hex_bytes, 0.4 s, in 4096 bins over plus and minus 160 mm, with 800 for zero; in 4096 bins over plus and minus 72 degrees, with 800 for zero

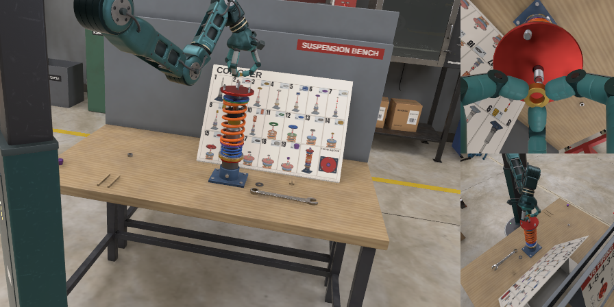R 56 311 1468, 0 100 0, -99 0 -16, 19, tips 0 -18 135, 15 9 135, -15 9 135. Base. Camera 692, 3 37 93, 100 -9 0

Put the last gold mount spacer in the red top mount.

8088148CF800800800F988008008008008008008008007FF800800800
